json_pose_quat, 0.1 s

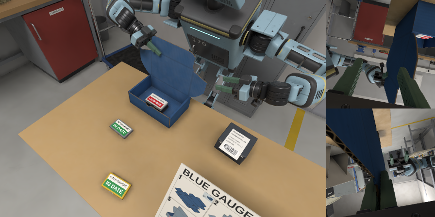R 464 -64 238, 0 91 -41, -100 0 0, 3. L 396 222 178, 0 -94 -34, 100 -1 1, 56. Base. Camera 1000 363 712, -50 -37 -79, -62 79 3
{"right": {"position": [0.464, -0.064, 0.238], "rotation": [0.385, -0.593, 0.594, 0.383], "gripper": 0.003}, "left": {"position": [0.396, 0.222, 0.178], "rotation": [0.409, 0.582, 0.575, -0.405], "gripper": 0.056}, "base": [0.000, 0.000, 0.000]}

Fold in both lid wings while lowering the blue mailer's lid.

{"right": {"position": [0.465, -0.065, 0.238], "rotation": [0.383, -0.590, 0.599, 0.382], "gripper": 0.000}, "left": {"position": [0.399, 0.191, 0.178], "rotation": [0.409, 0.584, 0.574, -0.401]}}
